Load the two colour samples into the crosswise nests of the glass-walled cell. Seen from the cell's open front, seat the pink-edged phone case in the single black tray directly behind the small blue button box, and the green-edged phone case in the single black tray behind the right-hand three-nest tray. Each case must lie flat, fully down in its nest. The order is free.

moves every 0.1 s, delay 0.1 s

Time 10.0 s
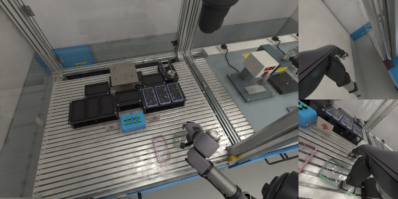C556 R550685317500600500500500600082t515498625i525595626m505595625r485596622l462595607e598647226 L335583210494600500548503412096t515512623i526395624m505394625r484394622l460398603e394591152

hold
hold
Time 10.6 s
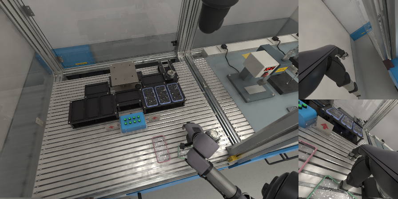C556 R551685315500600500500500600082t515498625i525595626m505595625r485596622l462595607e599646223 L335583210494600500548503412096t515512623i526395624m505394625r484394622l460398603e394591152

R506505482500498500500
R504504485
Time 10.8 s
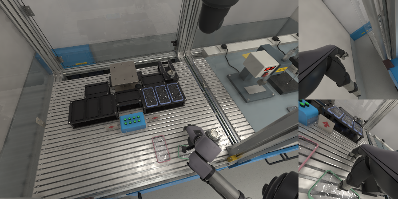C556 R552686312500600500499500600082t515498625i525595626m505595625r485596622l462595607e600645221 L335583210495600500548503412096t515512623i526395624m505394625r484394622l460398603e394591152

R503504490
R501506496
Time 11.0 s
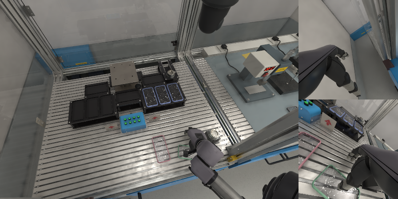C556 R553687309500600500498500600082t515498625i525595626m505595625r485596622l462595607e600643217 L335583210494600500548503412096t515512623i526395624m505394625r484394622l460398603e394591152

R500508499
R500509500
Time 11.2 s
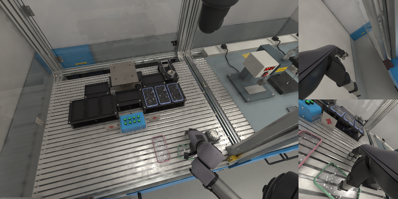C556 R553689308500600500498500600082t515498625i525595626m505595625r485596622l462595607e600643216 L335583210494600500548503412096t515512623i526395624m505394625r484394622l460398603e394591152

R500509500i500499500m500498500r500498500l500499501
R500508499t500504500i500496500m500495500r500495500l501496502
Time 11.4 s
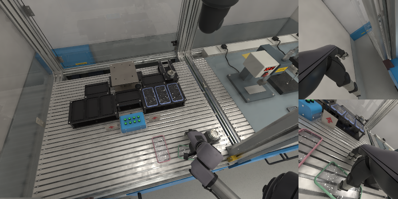C556 R553690308500600500498500600083t515498625i525595626m505595625r485596622l462595607e600643216 L335583210494600500548503412096t515512623i526395624m505394625r484394622l460398603e394591152

R501508498t500509500i499492500m500492500r501492500l501493502
R501508497t501513500i499490500m500490500r501490500l502491502
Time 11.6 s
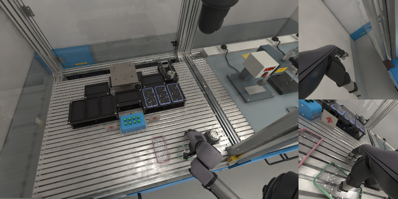C556 R553690308500600499498501600082t514496624i525593626m505592625r485592622l462592608e600643216 L335583210495600500548503412096t515512623i526395624m505394625r484394622l460398603e394591151

Rt501514501i500496500m500495500r500495500l501496501
Rt501509501i500496500m500496500r500496500l500499499
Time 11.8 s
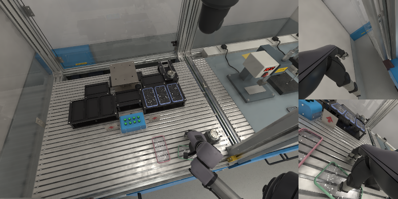C556 R553690308500600498498502600075t514497624i524588626m505588625r486588622l464585610e600643217 L335583210494600500548503412096t515512623i526395624m505394625r484394622l460398603e394591152

Rl500502498
hold
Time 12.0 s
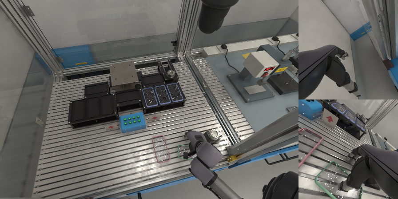C556 R553690308500600497498503600072t514498624i524585626m505585625r486585622l465582611e600643217 L335583210494600500548503412096t515512623i526395624m505394625r484394622l460398603e394591152

R501508499
hold
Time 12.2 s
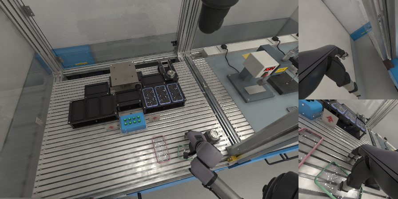C556 R553690308500600497498503600071t515498624i524584626m505584625r486584622l464583610e600643217 L335583210494600500548503412096t515512623i526395624m505394625r484394622l460398603e394591152

R501506499t501505501i501508500m500508500r499508500l498507499
R501502500501500500500t501502501i501511500m500511500r499512500l498510498
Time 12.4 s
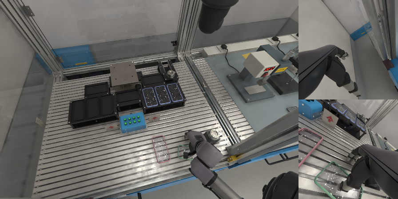C556 R553690308500600497498503600071t515498624i524584626m505584625r486584622l464584609e600643217 L335583210494600500548503412096t515512623i526395624m505394625r484394622l460398603e394591152

R501499500500500500500m500510500
R501497501
